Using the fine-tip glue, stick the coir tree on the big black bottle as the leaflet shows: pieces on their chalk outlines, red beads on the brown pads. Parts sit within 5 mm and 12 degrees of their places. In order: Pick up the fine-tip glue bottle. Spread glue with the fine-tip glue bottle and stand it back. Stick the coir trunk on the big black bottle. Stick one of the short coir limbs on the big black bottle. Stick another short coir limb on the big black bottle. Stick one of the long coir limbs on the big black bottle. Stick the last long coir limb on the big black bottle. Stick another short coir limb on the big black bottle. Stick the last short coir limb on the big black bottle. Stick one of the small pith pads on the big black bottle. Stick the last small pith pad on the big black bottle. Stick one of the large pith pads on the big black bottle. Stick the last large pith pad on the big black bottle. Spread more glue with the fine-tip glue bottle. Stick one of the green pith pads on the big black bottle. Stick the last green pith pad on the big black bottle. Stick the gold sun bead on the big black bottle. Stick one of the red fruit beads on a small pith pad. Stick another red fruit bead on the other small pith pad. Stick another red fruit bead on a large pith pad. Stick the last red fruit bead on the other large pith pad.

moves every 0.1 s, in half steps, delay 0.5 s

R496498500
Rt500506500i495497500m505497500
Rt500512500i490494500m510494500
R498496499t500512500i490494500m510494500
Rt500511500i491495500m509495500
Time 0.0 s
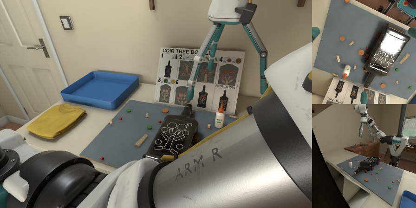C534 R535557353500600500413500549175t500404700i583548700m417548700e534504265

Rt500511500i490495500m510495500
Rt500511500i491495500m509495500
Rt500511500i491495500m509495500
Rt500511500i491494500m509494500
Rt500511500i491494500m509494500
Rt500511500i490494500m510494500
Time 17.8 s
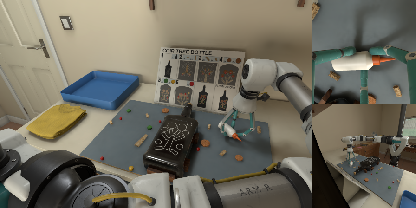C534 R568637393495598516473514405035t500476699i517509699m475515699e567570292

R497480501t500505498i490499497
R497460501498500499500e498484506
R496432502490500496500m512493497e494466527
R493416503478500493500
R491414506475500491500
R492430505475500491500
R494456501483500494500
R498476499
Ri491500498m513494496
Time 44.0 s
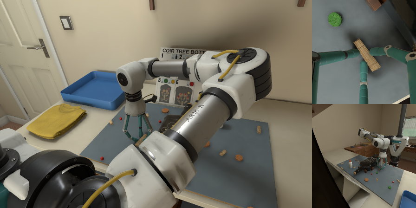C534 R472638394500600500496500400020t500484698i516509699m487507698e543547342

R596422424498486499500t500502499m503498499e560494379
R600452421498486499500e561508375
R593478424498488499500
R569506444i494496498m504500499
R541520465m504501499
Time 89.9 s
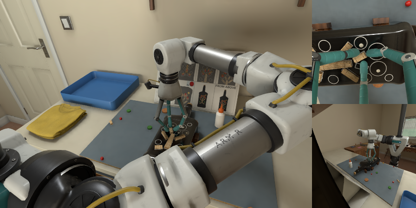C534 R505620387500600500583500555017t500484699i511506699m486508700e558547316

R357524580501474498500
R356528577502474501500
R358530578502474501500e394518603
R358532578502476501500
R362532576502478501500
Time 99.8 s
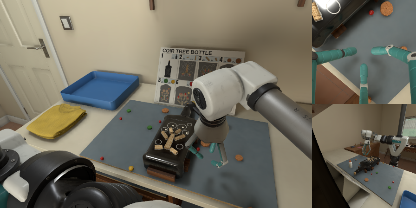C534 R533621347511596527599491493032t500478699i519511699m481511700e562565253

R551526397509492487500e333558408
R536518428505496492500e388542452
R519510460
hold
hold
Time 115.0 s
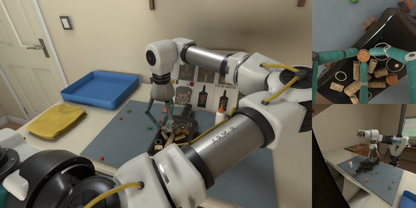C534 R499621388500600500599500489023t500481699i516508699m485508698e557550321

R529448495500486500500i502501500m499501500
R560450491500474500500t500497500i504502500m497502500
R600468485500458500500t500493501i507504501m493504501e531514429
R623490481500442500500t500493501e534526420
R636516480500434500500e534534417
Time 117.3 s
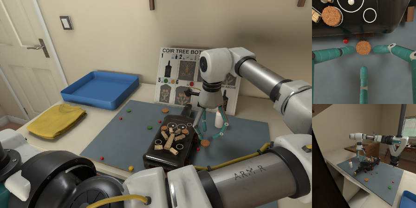C534 R539628383500600500584500554042t500472700i524514699m476514699e566560299

R498514499
hold
hold
Rt500503500i498499500m502499500
Rt500505500i496498500m504498500
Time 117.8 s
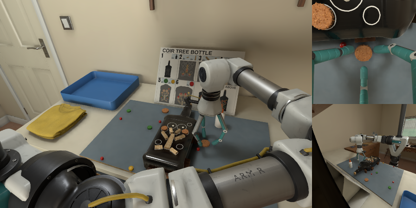C534 R539638383500600500584500554042t500472700i524514699m476514699e566564299

Rt500506500
Rt500506500i496498500m504498500
Rt500501500i499500500m500499500
Rt500505498i495497498m505497498
Rt500506498i493496498m507496498
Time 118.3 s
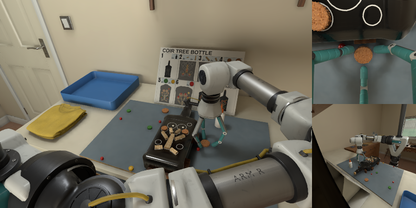C534 R539639383500600500584500554038t500474700i522513699m477513699e566565299

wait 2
R496484500e499490497
R496462500
R489420502
R478386505500502500500
R454368513500504500500
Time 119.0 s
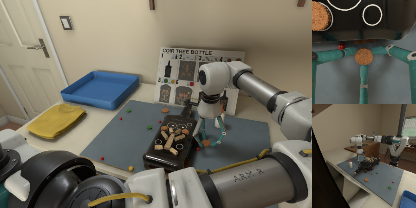C534 R539639383500600500584500554032t500478699i519511699m480512699e566565299

R427370522500506500500e480444546
R398402530500506500500e475446562
R383442535500506500500e471456572
R403492529e478482560
R436522519e490506538
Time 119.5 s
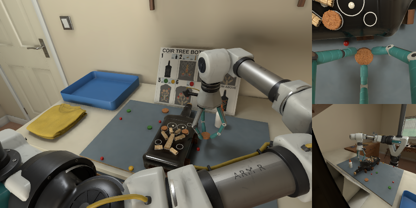C534 R537626384500600500585500553032t500478699i519512699m480512699e565560299

R470526507e498516518
Re502514504
R496502500
hold
hold
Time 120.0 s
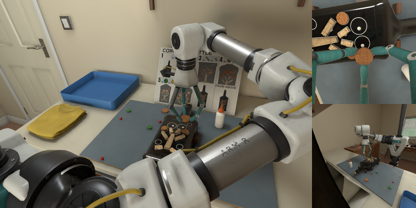C534 R516613390501600500587500550032t500478699i519512699m480512699e560550314

hold
R497512498
R497524498
R498530499
R498526499500502500500
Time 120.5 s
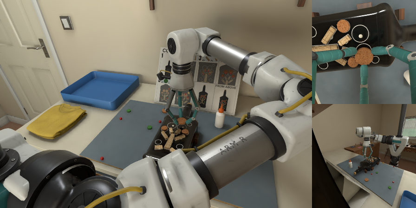C534 R515615391500600500587500550032t500478699i519512699m480512699e560551314

R498518499
R497514498i494495498m507497498
hold
Rt500503500i495496499m505497499
Rt500501500i498499500m501499500
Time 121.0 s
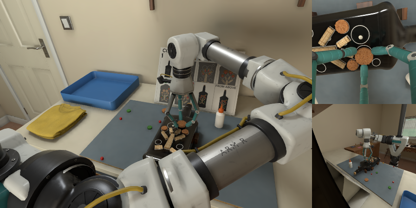C534 R515619391500600500587500549032t500478699i519512699m480512699e560554314

R497498501t500499500i500501500m499500500
Ri501501500m499501500
Rt500498500i502501500m498501500
Rt500498500i502502500m498501500
Rt500497500i503502500m497502500
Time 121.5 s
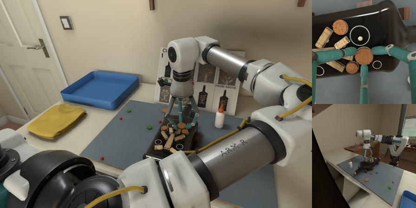C534 R515621390500600500587500549032t500478699i520511699m481512699e561554314

Rt500497500i503502500m497502500
hold
R497486501
R496468502
R488454526500504500500m500499500
R478456564498512499500e470472559
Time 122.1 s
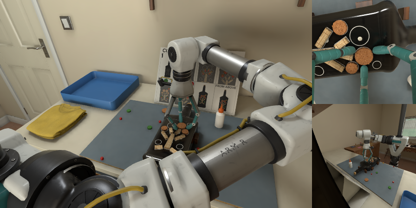C534 R515621391500600500587500549040t500474699i523514699m477514699e560554314

R467474607498520499500t500498500i502500500m499500500
R460494641498528499500
R454512654501534498500
R454526658503538499500
R454538654503536499500
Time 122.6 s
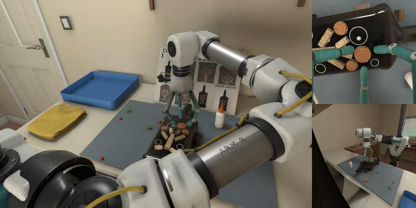C534 R515616393500600500588500548042t500473699i524514699m476514699e560553315

R458550644503532499500
R466556616504524498500
R477554580504516498500
R488542545
R494522520503504499500
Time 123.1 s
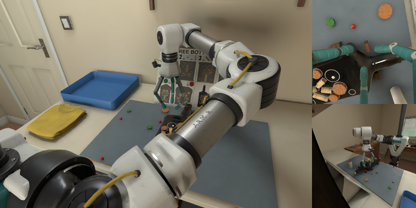C534 R505618426499600498597501525045t500471699i526514699m475514699e541551346

hold
hold
hold
R497516498501514498500
R498534496501526498500
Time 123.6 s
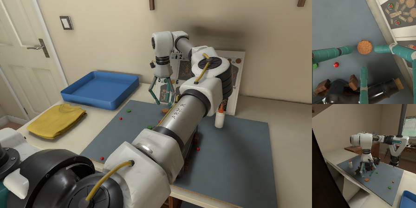C534 R501628443500600499599500513045t500471699i526514699m475514699e530557358

R499548497500530500500
R499548497500524500500
R498540499e502518501
R497530498
R498516499
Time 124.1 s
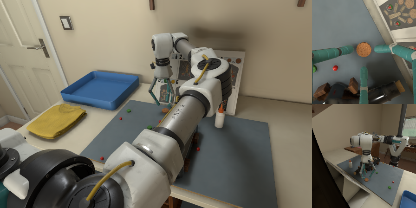C534 R501630443500600500600500509045t500471699i526514699m475514699e529558359

hold
hold
Rt500502500i498500500m501499500
Rt500505500i493497500m504498500
Ri492496500
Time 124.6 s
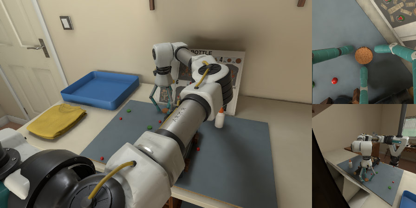C534 R501639443500600500600500496045t500471699i526514699m475514699e530561359

Rt500504500i497498500
Rt500504500i497498500m503498500
Rt500505500
Rt500500501m503498500
Rt500503499i496498499m504498499
Rt500505498i494496498m506496498
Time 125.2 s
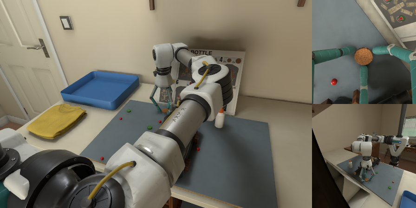C534 R501639443500600500600500496036t500474699i520512699m478513699e530562359

hold
R497500498t500506498i493496498m507496498
Rt500506499
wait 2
R497482498500502500500
R499460494
R499422476500504500500
R502394449500506500500
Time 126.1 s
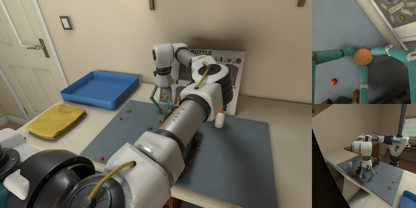C534 R501639443500600500600500496032t500477699i518511699m480512699e530562359

R505386411500510500500
R511394379500512500500
R514414355500512500500
R514434340499512502500e580462382
R512460339497512501500e574476381
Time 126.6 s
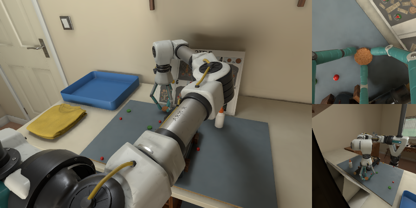C534 R501634442500600500600500495032t500477699i518511699m480512699e531559358

R512482347497510501500
R507508381497508501500
R504524422
R499522461
R498512485
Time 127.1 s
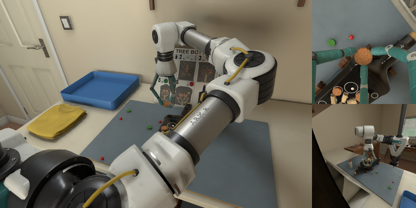C534 R504612414500600502599500486032t500477699i518511699m480512699e549546333

R496502495497500501500
hold
hold
hold
hold
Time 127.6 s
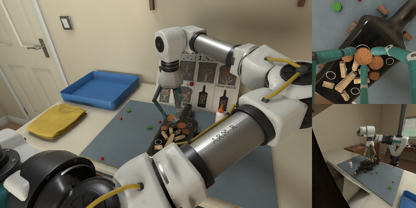C534 R506615394500600501598500482032t500477699i518511699m480512699e556548321

R498512499
R497524501
R497530501
R497526501
R498518499501500498500
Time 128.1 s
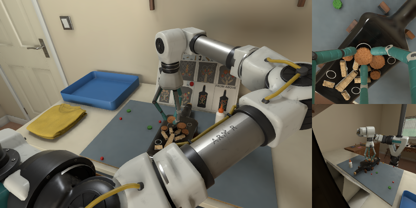C534 R506615394500600500598500482032t500477699i518511699m480512699e556548321

R497514498
hold
Rt500504499i495497499m505497499
Rt500501500i498499500m502499500
R498498499t500499500i501500500m499500500
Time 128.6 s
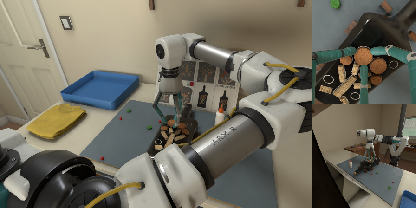C534 R506620394500600500598500482032t500477699i518511699m480512699e557550321

Rt500499500i501501500m499501500
Rt500498500i502501500m498501500
Rt500498500i502501500m498501500
Rt500497500i502501500m497501500
Ri502501500m497501500
Rt500498500m498501500
R498488499500502500500
R498472499502508501500m499501500
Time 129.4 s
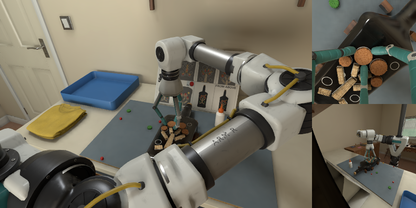C534 R506621394500600500598500482038t500474699i521512699m478513699e557551321

R508458498507526504500i501501500m501500500
R523458493515554507500i502501500m501500500
R540466490520578513500t500494500i507504500m495503500e528498418
R548476488521594518500t500490500i510506500m491505500
R551484487523602524500
R547490490522604528500
R546494491519602533500
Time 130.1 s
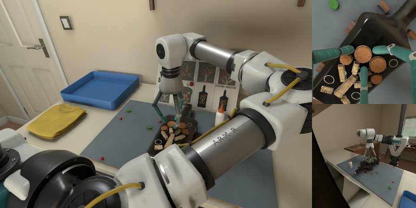C534 R507618394499600501597501477042t500472699i522513699m476514699e557550320

R541496491519600538500e519532403
R541496491515600543500
R540498490516600546500
R538498489513596551500
R537500490512594555500
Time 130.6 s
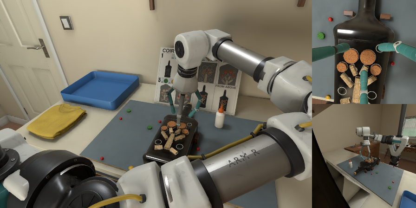C534 R516613393493598520561520424062t500462699i532519699m468519699e563551301

R537500490510592559500
R537502490508590562500
R536502492507588566500
R536502492505584570500
R536504492505580574500
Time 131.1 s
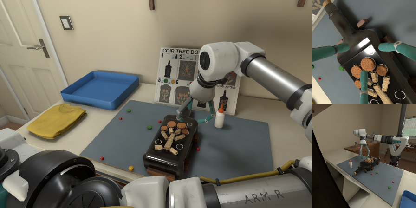C534 R526612393484589542478538410063t500462699i533519699m467519699e567561278

R534504491504578576500
R536504492502574579500
R536504492501572584500
R538504493500568585500
R539506491500564590500
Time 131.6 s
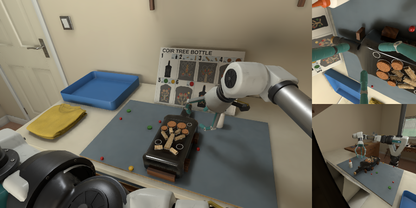C534 R533612392478578558419519444063t500462699i533519699m467519699e566567264

R539504491499560592500
R539506491497556593500
R539506494496552595500
R540506493495548597500
R544508495496544599500
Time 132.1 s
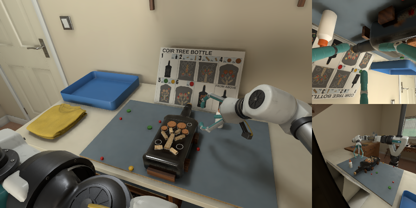C534 R541613392471561574409458499063t500462699i533519699m467519699e561574248

R548508492495540601500
R549508493495534601500
R554508494493530600500
R552508493496522585500
R546504494496516562500
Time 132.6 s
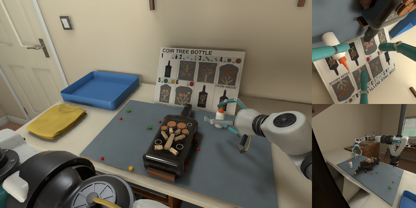C534 R550613391467541585464411529063t500462699i533519699m467519699e558576241

R535502496499510535500
R517498499499504516500
hold
R498496499
hold
